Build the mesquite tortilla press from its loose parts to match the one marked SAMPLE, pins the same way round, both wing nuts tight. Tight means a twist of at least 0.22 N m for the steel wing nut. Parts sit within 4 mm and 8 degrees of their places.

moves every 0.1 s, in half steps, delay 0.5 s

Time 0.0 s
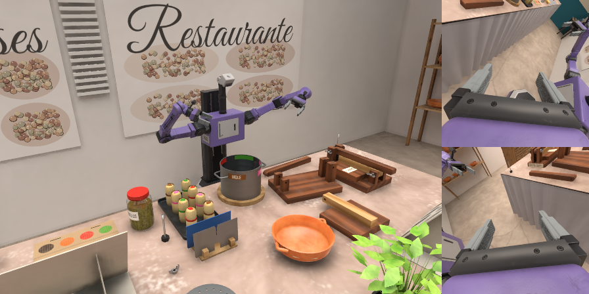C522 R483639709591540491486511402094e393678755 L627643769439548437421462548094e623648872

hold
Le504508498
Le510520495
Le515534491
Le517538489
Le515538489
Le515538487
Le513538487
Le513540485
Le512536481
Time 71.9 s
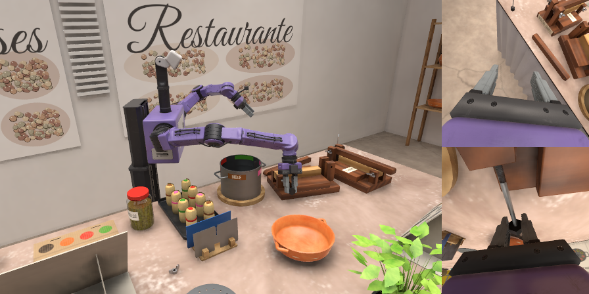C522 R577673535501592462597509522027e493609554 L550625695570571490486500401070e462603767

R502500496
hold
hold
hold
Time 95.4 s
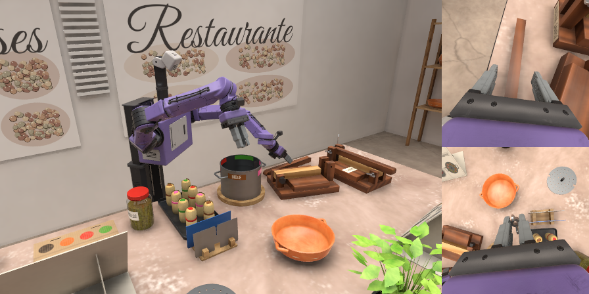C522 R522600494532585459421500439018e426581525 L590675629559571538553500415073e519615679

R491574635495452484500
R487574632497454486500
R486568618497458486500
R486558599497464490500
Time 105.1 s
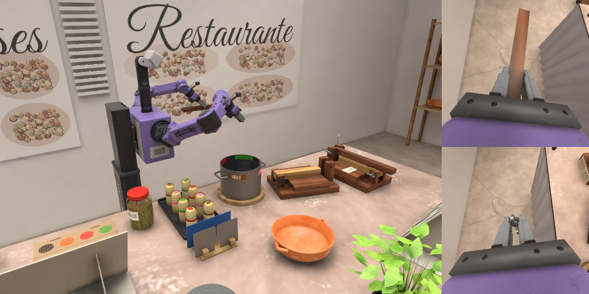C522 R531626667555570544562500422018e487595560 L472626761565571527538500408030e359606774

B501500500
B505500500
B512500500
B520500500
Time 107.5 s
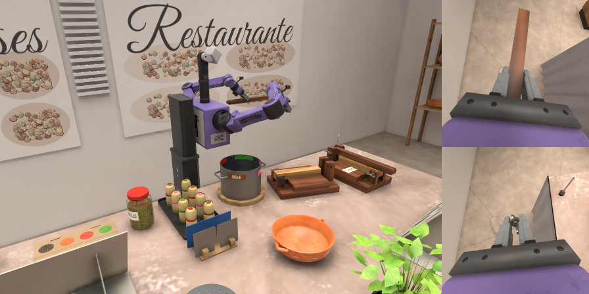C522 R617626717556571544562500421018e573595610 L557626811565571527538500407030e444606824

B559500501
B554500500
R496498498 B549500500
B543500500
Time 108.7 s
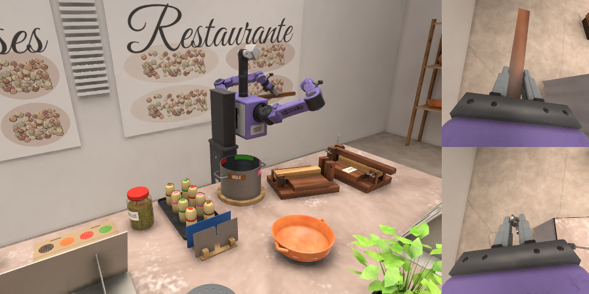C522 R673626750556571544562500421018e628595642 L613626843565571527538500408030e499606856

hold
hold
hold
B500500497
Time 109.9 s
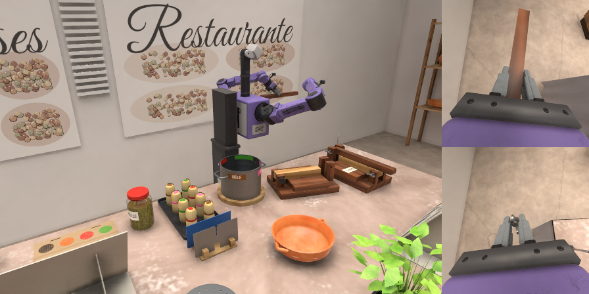C522 R676626747557571542559500419018e629595641 L619626842566571525535500406030e507606859

B502500449
B503500445
R500498496 B503500440
L500498498 B503500436
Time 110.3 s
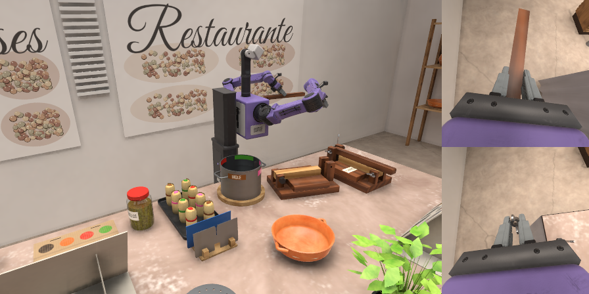C522 R678626732561571536551500414018e621595632 L631626833568571518526500403030e521606861

B503500431
B503500428
B503500425
L500498498 B504500422
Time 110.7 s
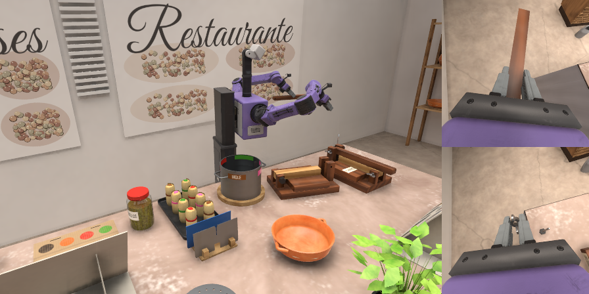C522 R678626710566571526537500407018e606595620 L647626817570571508511500401030e543606861

B504500418
B504500415
R498500498 B504500414
B504500412
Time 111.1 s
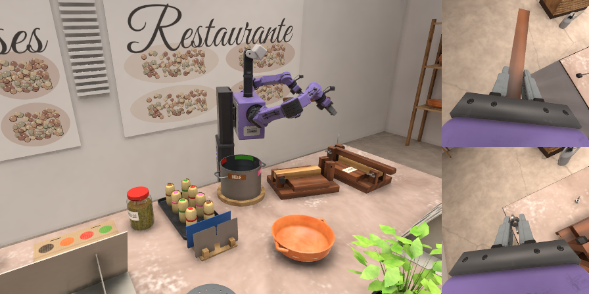C522 R674626684569571514520500402018e590595610 L662626795571571495493500400030e563605858

B504500410
L498498500 B504500409
B504500408
B504500407
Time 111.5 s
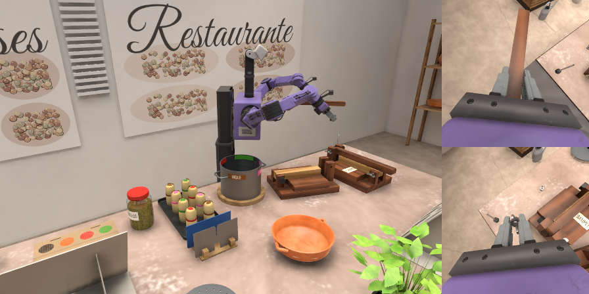C522 R662626653571571498497500400018e563595600 L676626763567571479470500405030e594605847

B504500407
B505500408
L498498500 B505500409
B504500409
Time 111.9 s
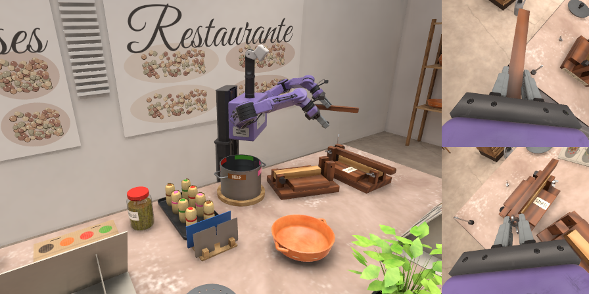C522 R637626619567571478469500405018e524595596 L682626720559571461444500417030e631605822

B504500410
B504500412
B504500414
B504500417
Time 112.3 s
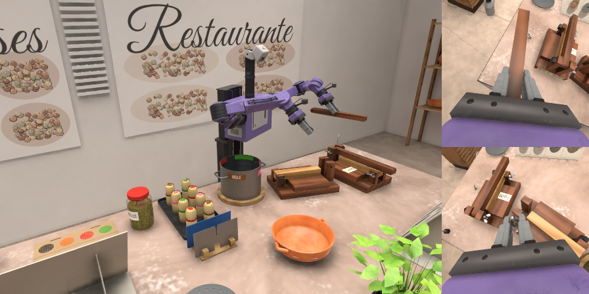C522 R611626598561571463448500415018e499595601 L678626686548571448427500432030e649605801

B504500420
B504500423
B504500426
B503500429
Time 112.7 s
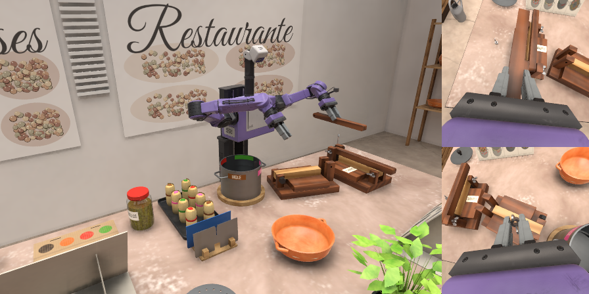C522 R578626583549571449428500430018e470595613 L665626651534571438412500453030e665605769

L500498502 B503500433
B503500438
B503500443
R502500500 L502498502 B503500447
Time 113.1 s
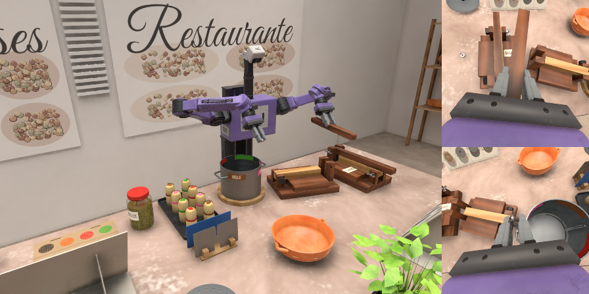C522 R546626576537571439414500448018e447595630 L646626623519571432404500473030e673605737

B503500452
B502500457
B501500462
R502498502 B501500467
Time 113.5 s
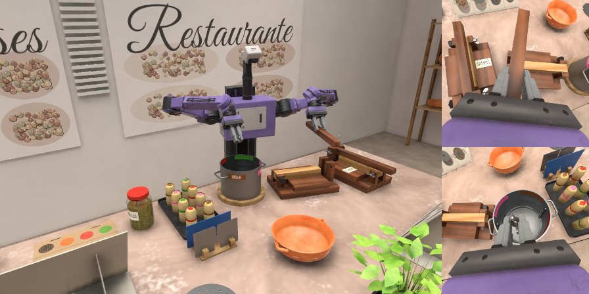C522 R518626576525570434406500465018e432595648 L626626604506571429400500492030e673605710

B502500473
L502498502 B502500479
B501500484
R502500500 B500500490
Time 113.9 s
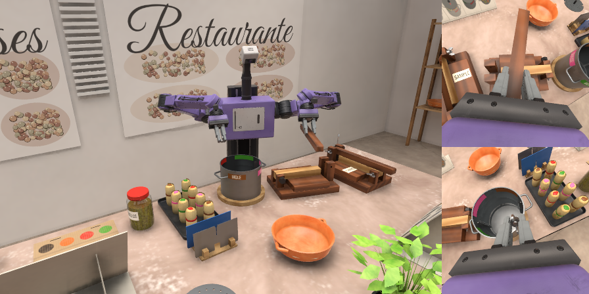C522 R497626580515571431402500479018e421595666 L608626592495571429400500507030e670605687

L502498504
hold
hold
hold
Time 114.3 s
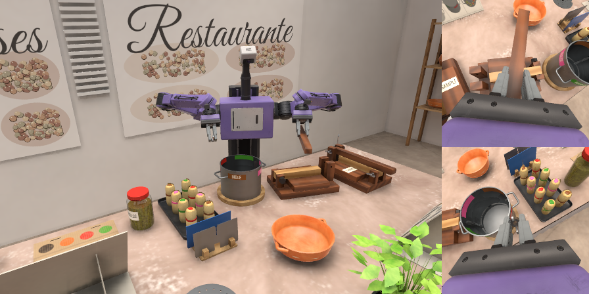C522 R489626582510571430401500485018e418595672 L600626587491571430401500513030e668605680

hold
hold
R510502505502500502500 L494496497500506500500
R527506508504502506500 L487494489500514500500
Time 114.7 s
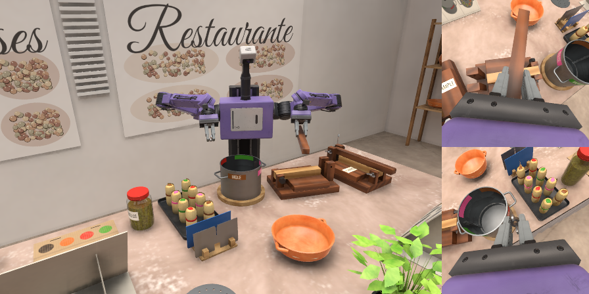C522 R488626583510571430401500487018e418595674 L599626587490571430401500514030e667606678

R555512516509504511500 L474492478500526500500
R584520523511508517500 L465490469498536500500
R609526531516510523500 L459488463498544502500
R628530538518510527500 L459490461498550502500
R636530541520510528500 L459492463498552502500
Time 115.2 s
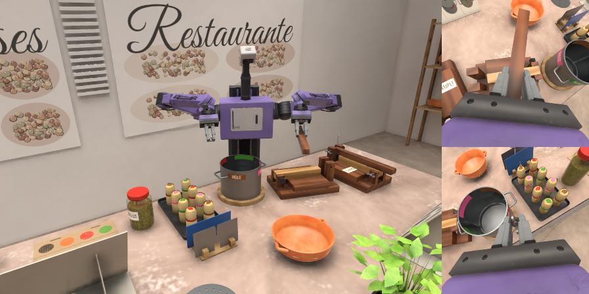C522 R488626583509571430401500487018e418594673 L598625587490571430401500515030e667606677

R640530543522510528500 L459496467498552500500
R640532543520510528500 L462500471498552500500
R642532545520506524500 L464508477498552500500
R644530542516500519500 L468514481498552502500
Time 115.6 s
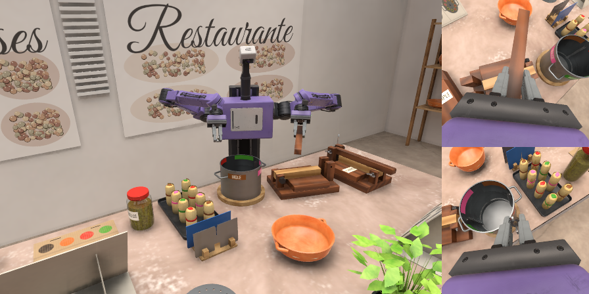C522 R500629586500576434401492490018e431584664 L593624582477571433406500533030e665605674

R648530542511492509500 L473520484498552502500
R650528540504482498500 L477526488498552502500
R654528538499474488500 L479532490500552500500
R655526535497468482500 L485538493500552500500
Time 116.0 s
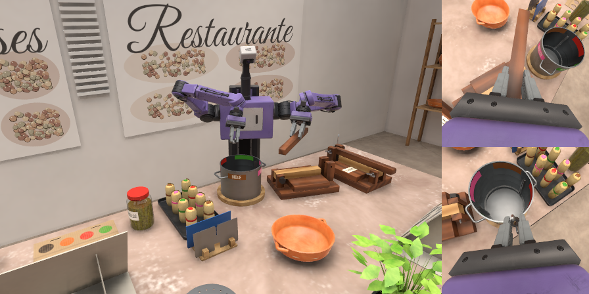C522 R518633591487581443402479494018e449576656 L588624578462571441416500554030e664605671

R657524535494464478500 L490544497500552500500
R657524535494462476500 L496552500498552502500
R660524537492460475500 L500558502498550502500
R660522537492460475500 L502566504500544502500
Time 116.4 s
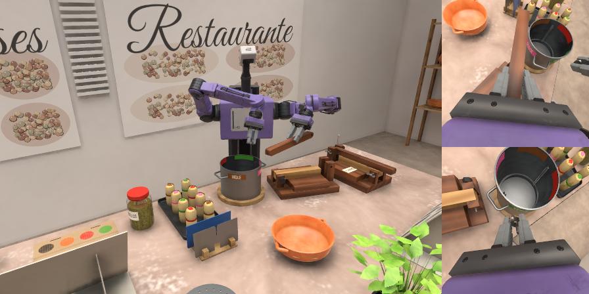C522 R543638598482583448404473489018e476575649 L583628575445570455437500578030e661607665

R658522537492460473500 L502572502500536500500
R655520535492462475500 L502576502
R649520536494462474500 L502576502500512500500
R635518533494466476500 L502576502
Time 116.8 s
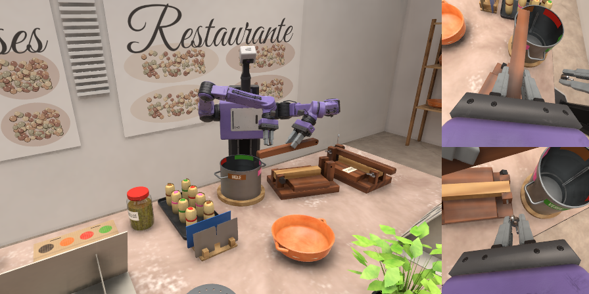C522 R564642603497583445405480475018e484579646 L582633574436571470457500591030e659609661

R615514529494470480500 L500572502
R586510519495478484500 L500562502500502496500
R559506513495484488500 L500550502
R534504503 L500552500
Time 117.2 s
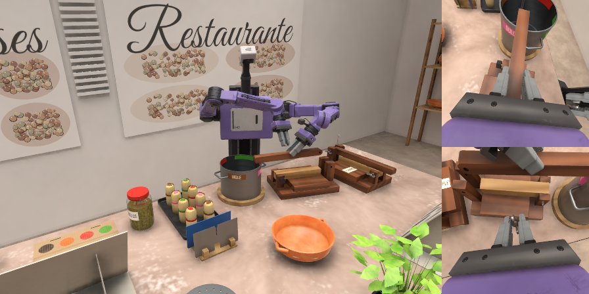C522 R588646608518580443410491457018e495585644 L582644574430570484477500597030e657613658

hold
hold
hold
hold
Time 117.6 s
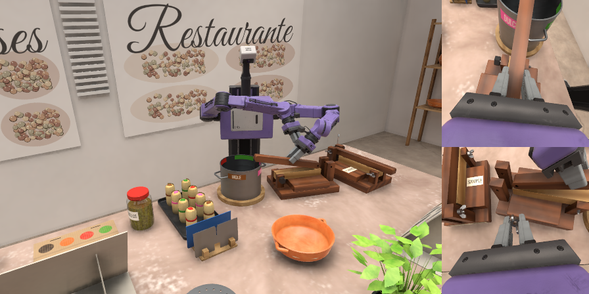C522 R608648614536576446418498443018e505593643 L582652574429569484479500598030e658617658

hold
hold
R503504488
R503504484 L500544498
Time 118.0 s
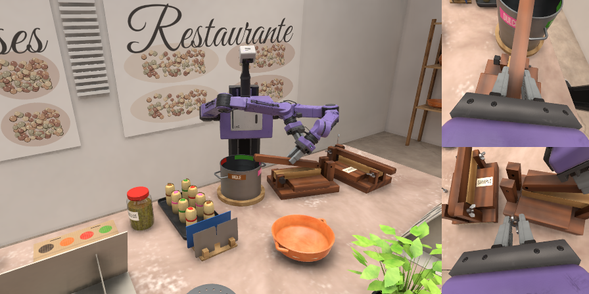C522 R610648615540574446420499441018e506594643 L582653575429569484479501598030e658617658

R503506484
hold
R503504490
hold
hold
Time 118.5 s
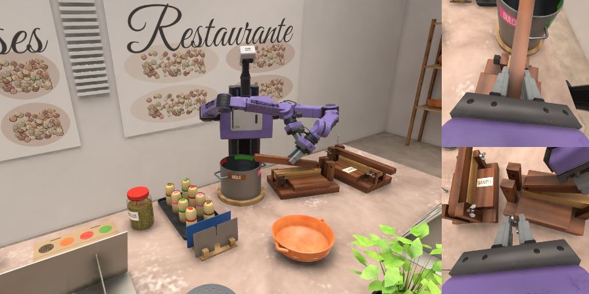C522 R611648614540574446420499441018e506594643 L582653575430569485479501598030e658617658

hold
L500532496504500496500
L500526496505500492500
L500526496507502481500
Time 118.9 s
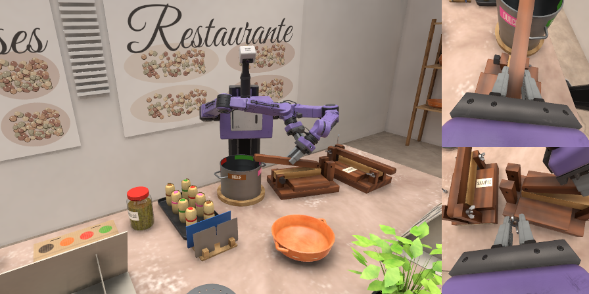C522 R611649613540574446420499440018e506594643 L582653575430569484479501598030e658617658

L500530494508502473500
L500542494509502467500
L500554494509502465500
L500566494508504469500
L500576494506504475500
L498582494507504481500
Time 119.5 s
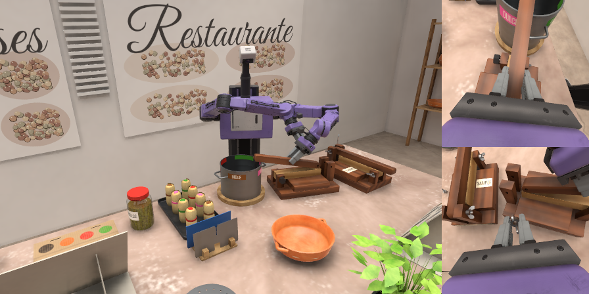C522 R611649613540574446420499440018e506594643 L582653575431571485479500598030e657616657

L503506490502498500500
hold
L501506490
L501506490
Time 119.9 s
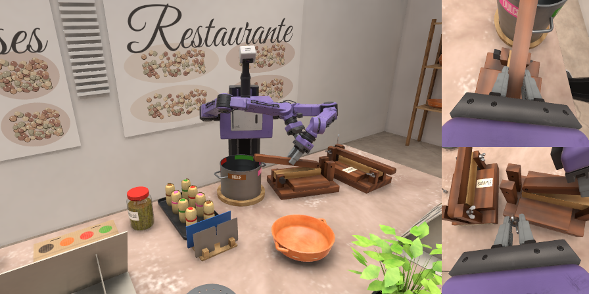C522 R611648614540574445420499440018e506594643 L582654575442580488479500598030e654612654

hold
hold
L500504496
L500498496
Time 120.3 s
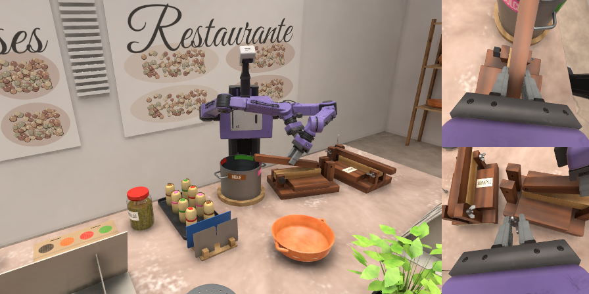C522 R611649613540574446420499440018e506594643 L583655575446583489479499598030e653611654

L504492496498502502500
L508486497
L510484499498502504500
L512484503498502506500
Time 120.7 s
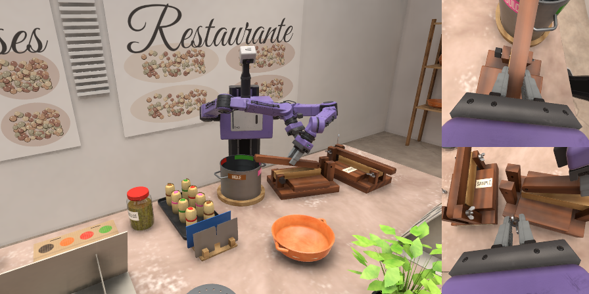C522 R611649613540574446420500441018e506594643 L583654574444582488478499598030e653611654

L510488503
L506494502
L502496500500502502500
hold
